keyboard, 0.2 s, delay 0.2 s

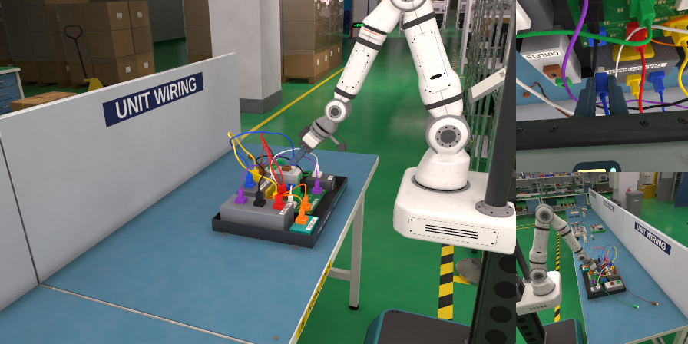R 104 497 1352, -57 79 22, -41 -4 -91, 14. Base. Camera 636, -1 37 93, 100 4 0

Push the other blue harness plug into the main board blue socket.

> a3 f9 w1 l1 x14
